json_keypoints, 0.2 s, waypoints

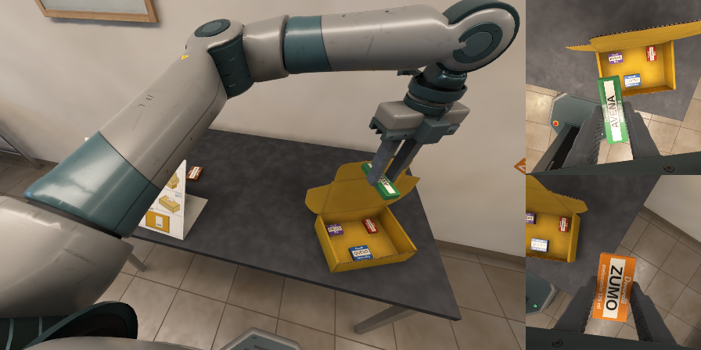R 598 -509 383, 10 4 -99, 41 -91 0, 47. L 494 -150 383, 0 0 -100, 40 -92 0, 31. Base. Head 15 46. Camera 134 17 708, 67 18 -72, 26 -97 0
{"right": {"points": [586.0, -514.3, 502.7, 584.0, -478.5, 383.4, 611.4, -540.1, 383.4]}, "left": {"points": [493.9, -150.3, 503.3, 503.9, -173.7, 383.3, 483.4, -127.0, 383.3]}, "base": [0.0, 0.0, 0.000], "head": [0.263, 0.803]}

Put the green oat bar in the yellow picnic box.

{"right": {"points": [585.8, -514.5, 503.1, 585.8, -483.1, 383.7, 609.2, -535.7, 383.8]}, "left": {"points": [493.9, -151.4, 465.4, 502.0, -170.2, 345.4, 485.5, -132.7, 345.4]}, "base": [0.0, -0.1, 0.000], "head": [0.260, 0.803]}
